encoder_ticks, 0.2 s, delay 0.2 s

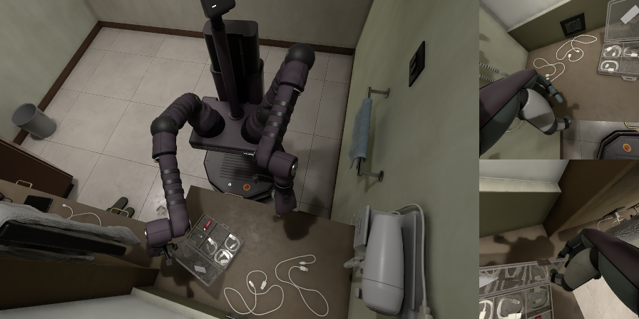R joints -25 51 -6 60 -36 76 91, 722 -84 144, -13 24 -96, 48 -84 -27, 0, tips 16 31 137, 16 55 137, 6 35 77, -9 32 68, -22 32 60. L joints 17 -6 22 120 -31 47 43, 481 287 194, -20 -18 -96, -90 -35 25, 18, tips 15 -18 140, 15 -66 140, 7 -35 80, -9 -32 70, -22 -32 62. Torso joints 372. Camera 743 312 1176, -39 -18 -90, -20 97 -11
1759,2628,1977,2728,1638,2916,3080,0,16,31,137,16,55,137,6,35,77,-9,32,68,-22,32,60,2246,1983,2303,3415,1692,2586,2538,18,15,-18,140,15,-66,140,7,-35,80,-9,-32,70,-22,-32,62,372

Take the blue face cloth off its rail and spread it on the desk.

1655,2487,1913,3021,1489,2730,3100,16,15,19,140,15,66,141,6,35,81,-9,32,71,-22,32,62,2246,1983,2303,3415,1692,2586,2538,18,15,-18,140,15,-66,141,7,-35,80,-9,-32,70,-23,-32,63,372
